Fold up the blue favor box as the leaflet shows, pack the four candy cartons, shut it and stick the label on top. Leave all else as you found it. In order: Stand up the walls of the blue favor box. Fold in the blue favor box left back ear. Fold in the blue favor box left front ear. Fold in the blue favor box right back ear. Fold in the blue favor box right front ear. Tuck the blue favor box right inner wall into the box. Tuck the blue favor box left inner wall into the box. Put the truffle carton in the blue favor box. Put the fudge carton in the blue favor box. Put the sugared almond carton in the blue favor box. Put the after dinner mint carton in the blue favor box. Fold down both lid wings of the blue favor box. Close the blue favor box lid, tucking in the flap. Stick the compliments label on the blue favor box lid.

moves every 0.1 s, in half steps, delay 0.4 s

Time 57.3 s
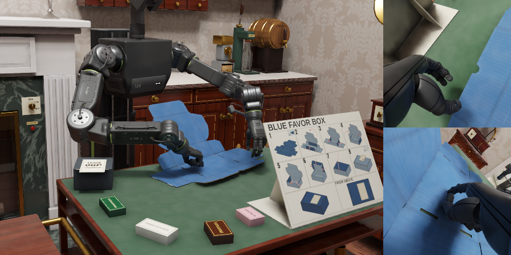C515 R502640624509599507580488559000t528565579i524596600m505534553r492531549l481532546e407596606 L555620627492598520465479591036t513485604i520437605m505437605r492467556l482467550e543576715

Ri500486505
L499500502
Ri500485505
Ri500484505
hold
Ri500483505
hold
Ri500483505
Ri500482505 L499514502502500501500
L498540499504500501500
L496570499506500502500
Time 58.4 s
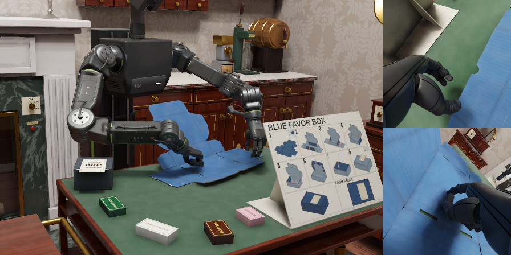C515 R502640624509599507580488558000t528565579i524595601m505534553r492531549l481532546e407596606 L555620627492598519464479591036t513485604i520437605m505437605r492467556l482467550e543576714

Ri500482505 L492590502508500503500
L483580510
Ri500481505 L471550524502500501500
L464508534492498497500
Ri499481505 L461474539485498494500
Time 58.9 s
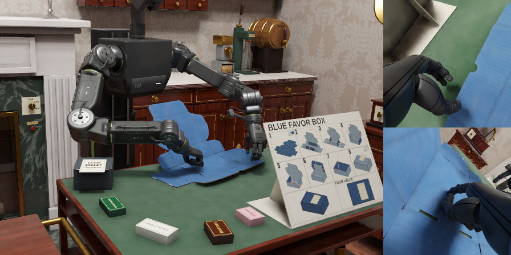C515 R502640624509599507580488558000t528565579i524594601m505534553r492531549l481532546e407596606 L555625627492597521465478591036t513485604i520437605m505437605r492467556l482467550e542578713

L460454540479500492500e528504575
Ri498481504 L455450544477500491500
Ri497481504 L450456548477502491500i500505500
Ri497481504 L444470553479502492500i501507500
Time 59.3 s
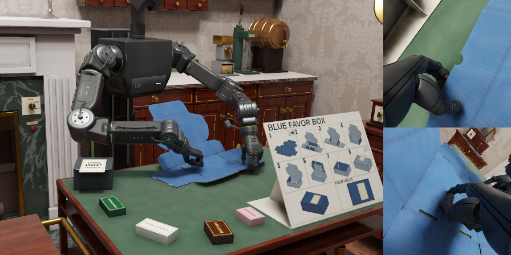C515 R502640624510599507580488558000t528565579i525594601m505534553r492531549l481532546e407596606 L552635629491597522464476590036t513485604i520436605m505437605r492467556l482467550e540582715

L441486557480502494500i501508499
Ri496481504 L440504558480502494500i501509499
L442518555480500494500i500510499
Ri496481504 L449532550481500492500i500510499
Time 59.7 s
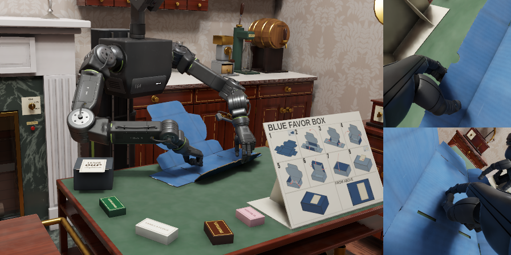C515 R502640624510599508580488559000t528565579i527592602m505534553r492531549l481532546e407597606 L546628635496599510463489592039t513485604i519431606m505437605r492467556l482467550e545583727

Ri496481504 L468524529490502498500i499510499
Ri496481504 L501502498503502502500i499510499
Ri496481504 L533486467513502506500
L560478442514500505500i500513499
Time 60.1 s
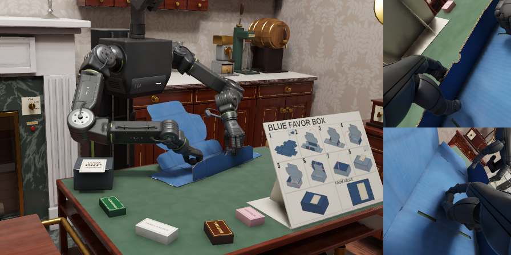C515 R502640624510599508580488559000t528565579i526592602m505534553r492531549l481532546e407597606 L537626643501600498463502593038t513485604i520433605m505437605r492467556l482467550e545587739

L571464440509506504500
L567446459506518502500
L546436498500534500500i499502500e527446504
L514438539496552499500i499500500
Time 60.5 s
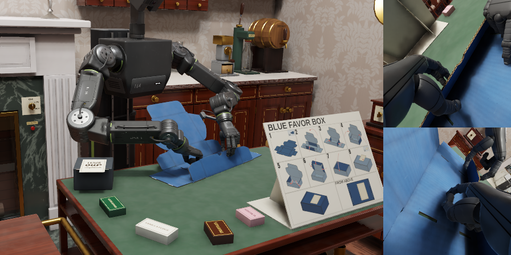C515 R502640625510599507580488559000t528565579i525592602m505534553r492531549l482532546e407597606 L536628645501600495463505593036t513485604i520437605m505436605r492467556l482467550e544588742

L484458572493564500500i500497500
Ri495481505 L462486593490570500500i501494501
L453506596487570501500i501494501
L452518591489564502500
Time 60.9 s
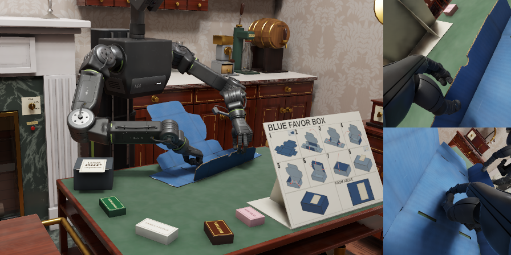C515 R502640624510599508580488559000t528565579i525592602m505534553r492531549l482532546e407597606 L545621638500600500470500595032t513485604i520444605m505436605r492467556l482467550e547582735

R498516496i495481504 L462518569492548502500i500498500
L476514542494530501500
hold
hold
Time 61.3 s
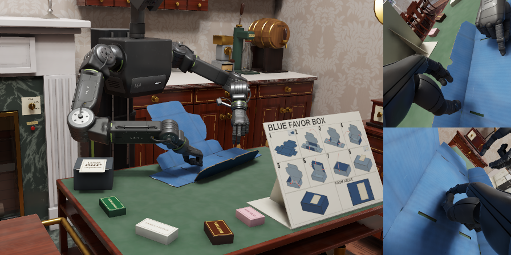C515 R502640625510599508580488559000t528565579i525592602m505534553r492531549l482532546e407596606 L542617650500600495505505600035t513485604i520439605m505436605r492467556l482467550e549578749

Ri495482504 L497500501
hold
hold
Lt504498500i500496500m500499500
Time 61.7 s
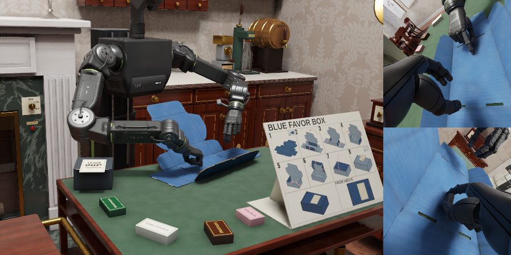C515 R502640625510599508580488559000t528565579i525592602m505534553r492531549l482532546e407596606 L537619659498600491526509596036t513485604i520437605m505436605r492467556l482467550e549577758

Ri495483504 Lt524486498i501481499m500490502r500500504l500500501
Lt541468488i502465492m500471501r498492529l500500514
Lt540452474i502454481m499452492r495457545l493480534
Ri494483503 Lt517446463i501465480m499451482r493420526l484444530
Lt496456467i500479484r494425501l484433507
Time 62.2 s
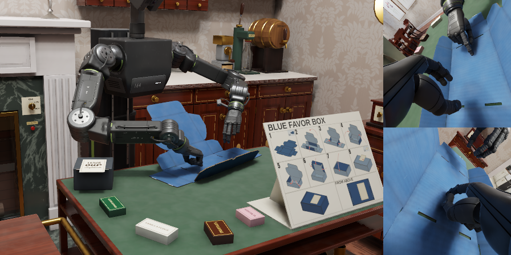C515 R502640625510599508579488559000t528565579i525592602m505534553r492531549l482532546e407596606 L537619659498600491526509596036t513485604i520436605m505436605r492467556l482467550e549577758

Lt488475481i500491491m499485489r499452481l489452490
Lt492490494i500497497m499497497r501486491l498482489
Lt495501504i501505506m500521513r501502502l500497498
Ri495482504 Lt494509511i502512511m500567511r503544517l502515509
